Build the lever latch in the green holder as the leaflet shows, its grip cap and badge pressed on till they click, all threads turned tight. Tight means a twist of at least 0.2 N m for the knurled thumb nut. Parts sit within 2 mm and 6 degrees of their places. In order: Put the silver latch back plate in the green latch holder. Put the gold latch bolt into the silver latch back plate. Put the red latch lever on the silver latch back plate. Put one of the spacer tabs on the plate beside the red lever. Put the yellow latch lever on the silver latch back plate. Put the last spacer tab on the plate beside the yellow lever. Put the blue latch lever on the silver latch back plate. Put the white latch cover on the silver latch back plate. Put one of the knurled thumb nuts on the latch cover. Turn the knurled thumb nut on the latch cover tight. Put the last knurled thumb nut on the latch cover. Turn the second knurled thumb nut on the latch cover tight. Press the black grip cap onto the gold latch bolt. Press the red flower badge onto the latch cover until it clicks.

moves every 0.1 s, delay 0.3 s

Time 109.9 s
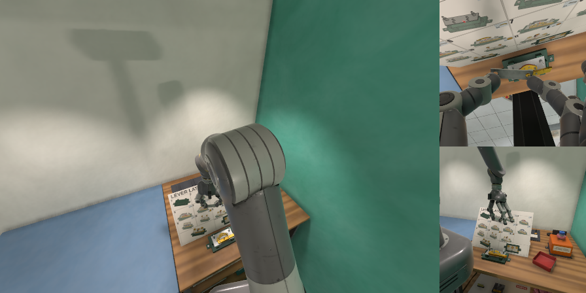C534 R491671363503600496599498513036t500471676i530599675m500530678r470594676e509538294

R517539483498490500500
R510533490500495500500
R504530495500498500500
R502523497
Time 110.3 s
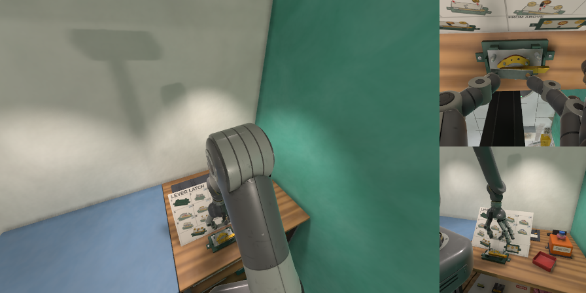C534 R502693350504600492593499537036t500471676i530599675m500530678r470594676e508542303

R501511499
hold
R500499500
hold
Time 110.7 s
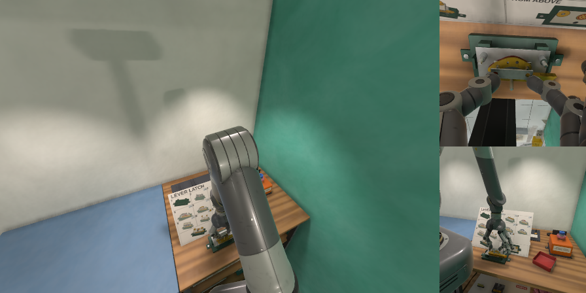C534 R505707347505599491591499542036t500471676i530599675m500530678r470594676e506548312

hold
R500503500
R500505501
R500506501499500500500
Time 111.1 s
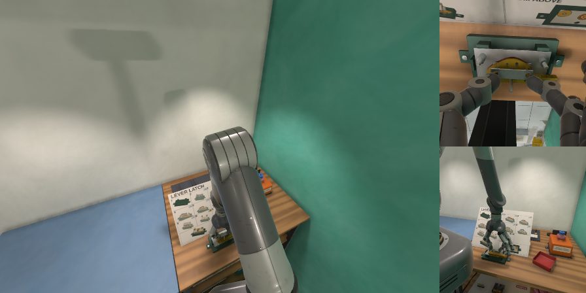C534 R505707347505600491591499542036t500471676i530599675m500530678r470594676e505548313

R500506500
R500504500
hold
hold
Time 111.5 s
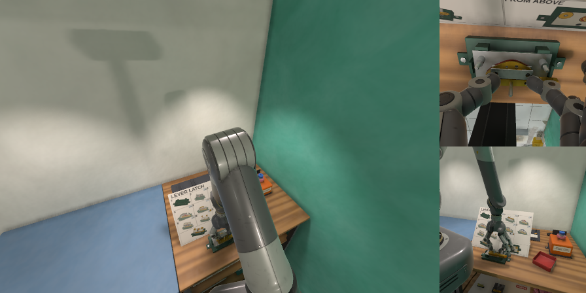C534 R505709348505599491591500542036t500471676i530599675m500530678r470594676e505550315

hold
Rt500504498i500506496m500492497r500508497
Rt500498499i500517489m500499499r500516491
Rt500493500i500519488m500504500r500522487
Rt500493500i500517488m500505500r500520487
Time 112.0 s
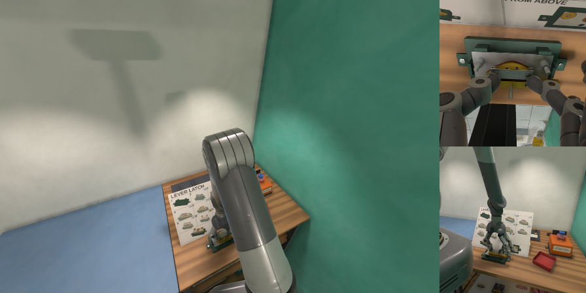C534 R505710348505599490591500542036t500471676i530600674m500530678r470596675e505550316

Ri500512490r500513490
Rr500509493
hold
R500498500
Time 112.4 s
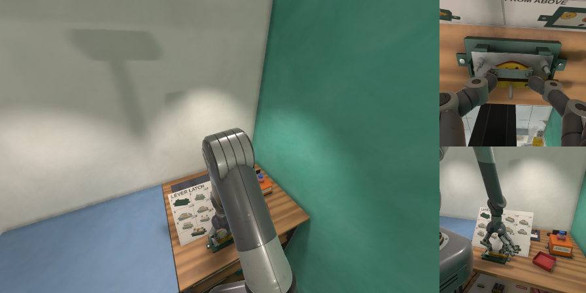C534 R505710348505599490591500542046t500465676i530620661m500533678r470620661e505550316

R500489500
R500478501
R498466504
R497456507500499500500t500495500m500505500
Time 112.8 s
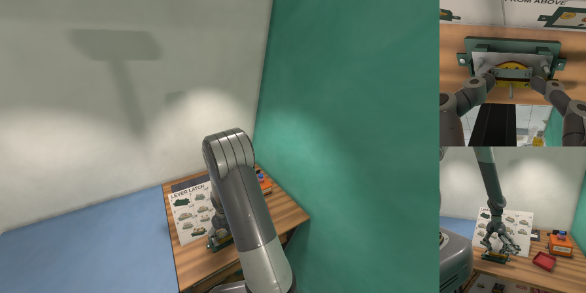C534 R505709348505599490591500542048t500464676i530625657m500534678r470625657e505550315

R494448515500499500500t500494500m500506500
R492443523501500500500
R490442526
R489443526500499500500
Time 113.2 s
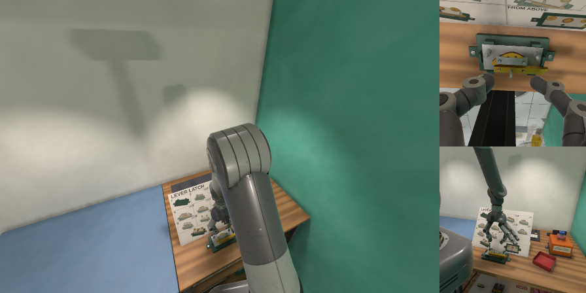C534 R504693350504600491591500542051t500462676i530625657m500536678r470625657e509542305

R489445530500499501500
R487448535500499501500
R484455542500499500500
R481465549501499500500
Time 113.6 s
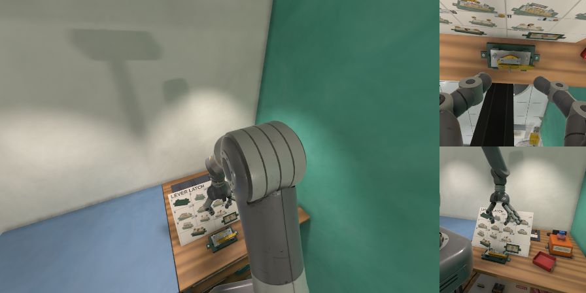C534 R500667362504600493590500543059t500458676i530625657m500540678r470625657e515536293

R478477555
R478488558501499501500
R477500560
R477510560
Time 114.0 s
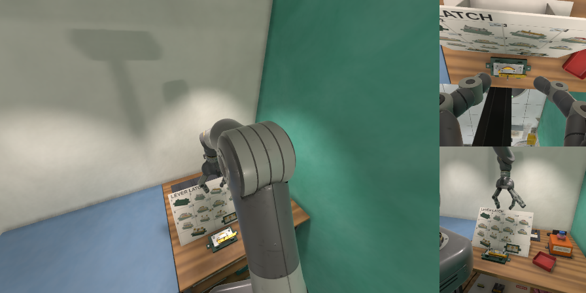C534 R492648381503600495590500544059t500458676i530625657m500540678r470625657e514537296

R479523556502499501500
R481534551
R484544543503500501500
R487553535503500502500
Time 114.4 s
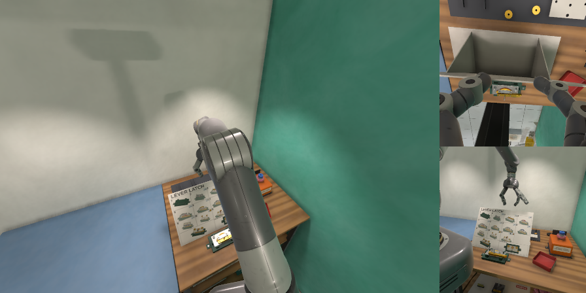C534 R482649407503600495589500545059t500458676i530625657m500540678r470625657e504550315

R489558529503499502500
R490560526
R491561524
R491560523503500501500
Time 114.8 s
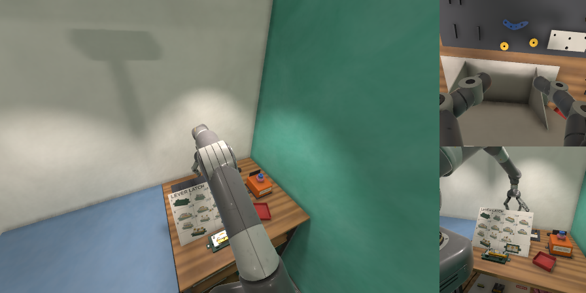C534 R475673426502600497589500546059t500458676i530625657m500540678r470625657e497575336

R493556519
R496550513502499502500
R498541507
R499532503
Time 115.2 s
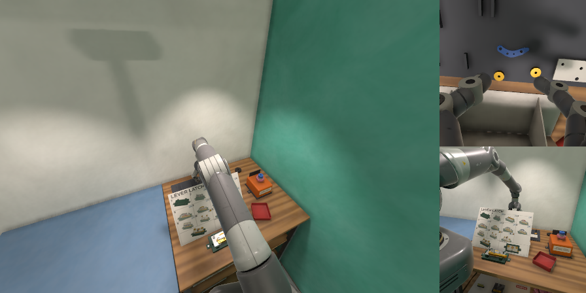C534 R472696434502600498589499546059t500458676i530625657m500540678r470625657e495591344

R499518501
hold
hold
hold
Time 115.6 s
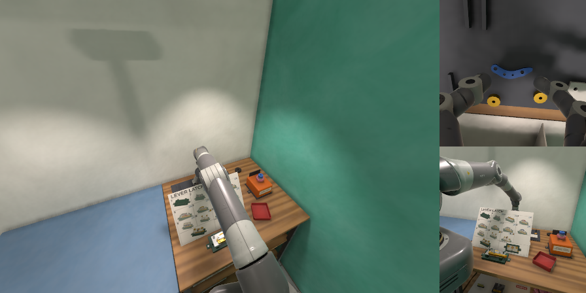C534 R471712437500600499588500547059t500458676i530625657m500540678r470625657e495605349

R501509500
R502516500
R502517500
R500512500
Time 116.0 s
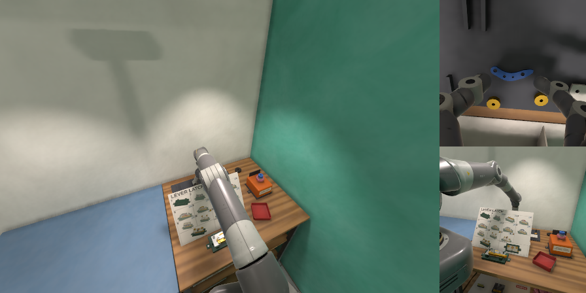C534 R470713437500600500588500547059t500458676i530625657m500540678r470625657e495606349

R500507500
hold
hold
Rt500504500m500496500
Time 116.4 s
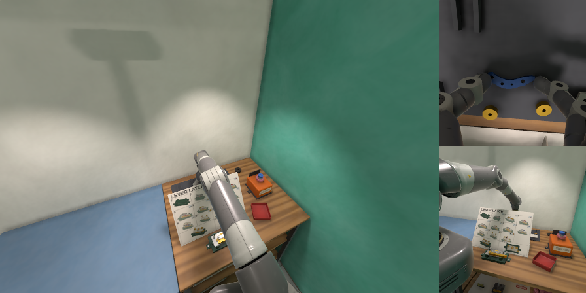C534 R471719437500600500588500547059t500458676i530625657m500540678r470625657e496610350

Rt500511500m500489500
Rt500511500
Rt500501500m500499500
R500502499t500504499i500497503m500494499r500498501
Rt500507498i500493506m500488497r500494505
R500501499t500510498i500493506m500485497r500491508
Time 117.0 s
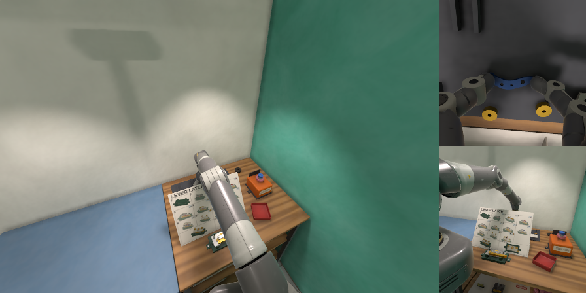C534 R471719437500600500588500547047t500464676i530625657m500534678r470625657e496610350

R500497499i500492506r500492506
R500491499i500492506r500494505
R500481500i500492506r500495504
R500474501i500492505m500485496r500493504
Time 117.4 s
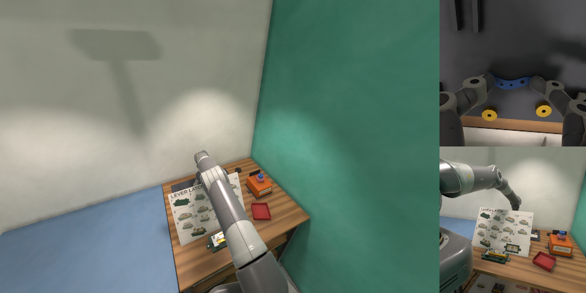C534 R471719437500600500588500547047t500464676i530620661m500534678r470617664e496610350

R500473500i500492505r500495503
R500477500i500492505r500498501
R500486500i500492505
Ri500492505
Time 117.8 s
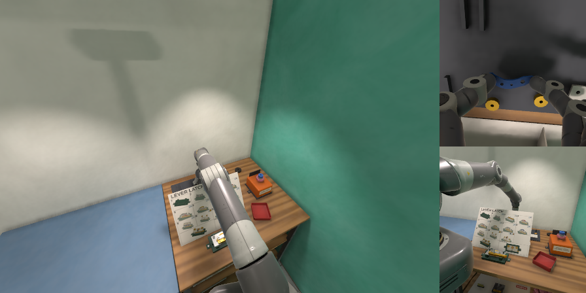C534 R471712437500600500588500547047t500464676i530611668m500534678r470610669e496605349

hold
hold
R502485495500493500500
R504469490500484500500
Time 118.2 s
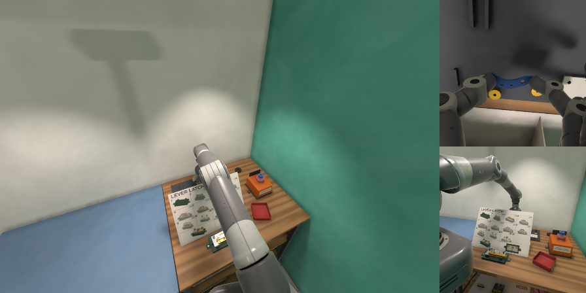C534 R471705437500600500588500547047t500464676i530601674m500534678r470602674e496601348

R505453485501477500500
R506446482500473500500
R507441480500470500500
R507440480500469499500
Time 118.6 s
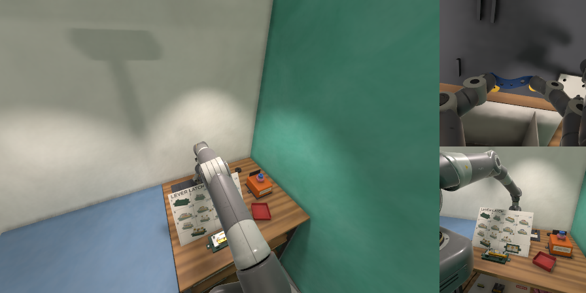C534 R472699435500600500582500557047t500464676i530598676m500534678r470602674e497594346

R508439480499469499500
R507440479499468499500
R509443476499468499500
R511446471499467499500
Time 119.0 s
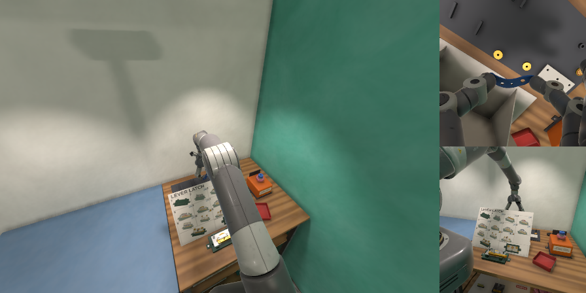C534 R474674427499600502549499587047t500464676i530598676m500534678r470602674e502571336

R513455465499466500500
R515465458499466500500
R518476450500467499500
R519486444500467499500
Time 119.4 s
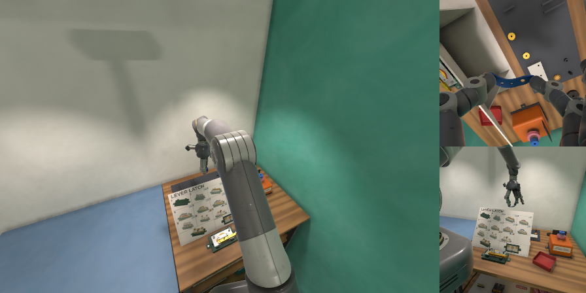C534 R479648416499600502500498600047t500464676i530598676m500534678r470602674e510554324

R521497442499467499500
R521507443499467499500
R519518447499466498500
R517527452500466498500
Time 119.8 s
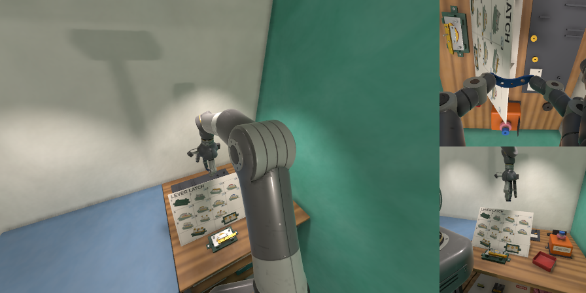C534 R486637395498600503450496587047t500464676i530598676m500534678r470602674e521539304

R514539459500467499500
R513548465500467499500
R510554472500468499500
R508556476500469499500
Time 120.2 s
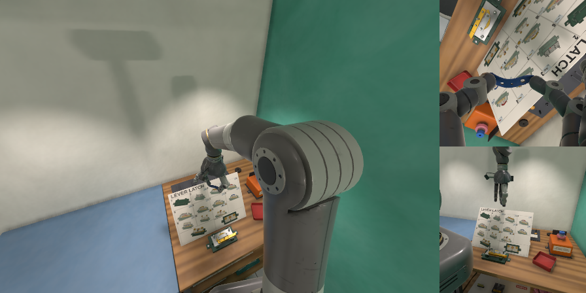C534 R494644371498600503413497550047t500464676i530598676m500534678r470602674e528532286

R508558477500469499500
R509558478501469499500
R508555480502472500500
R506551483501476500500
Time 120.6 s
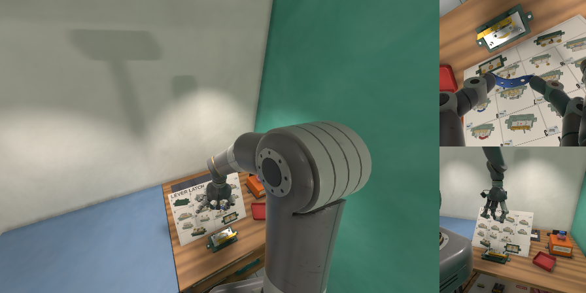C534 R499668358498600503400498502047t500464676i530598676m500534678r470602674e528532288

R504543488501484500500
R502535493501491500500
R502529496501496500500
R501525498500498500500
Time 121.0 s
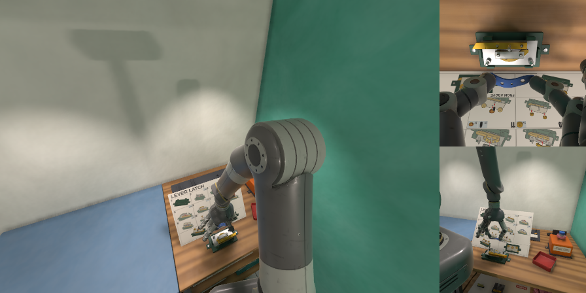C534 R503693349498600503409499459047t500464676i530598676m500534678r470602674e526538303

R501514500
hold
R500499499
hold
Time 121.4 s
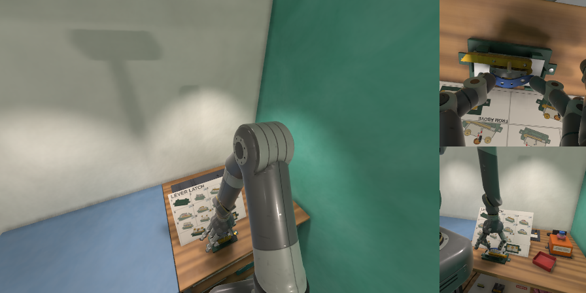C534 R503707346498600503413499451047t500464676i530598676m500534678r470602674e522545315

R500500500501500500500
R500501500505501503500
R500503499508502506500
R501505499506501505500
